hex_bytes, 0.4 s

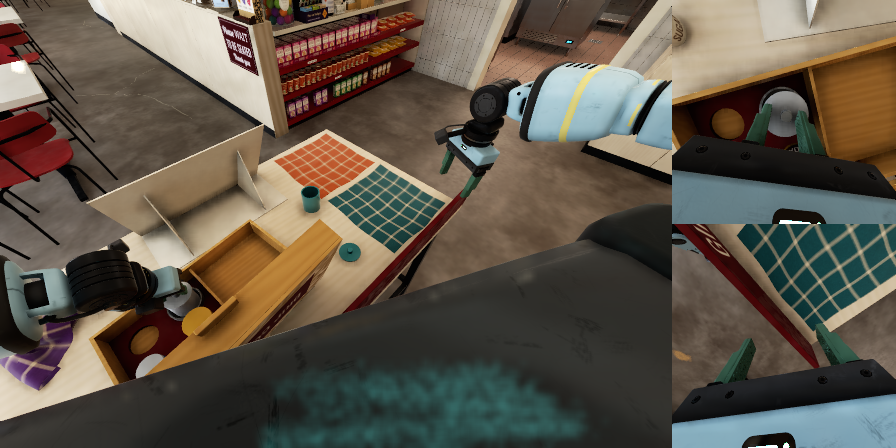R 314 436 492, -1 100 0, -30 0 95, 85. L -373 535 223, -13 95 30, 92 1 38, 34. Base. Head -17 52. Camera 620, 0 78 62, 100 0 0

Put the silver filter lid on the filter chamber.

8008008008008008003A58157F9786800800800AFF800800800800800
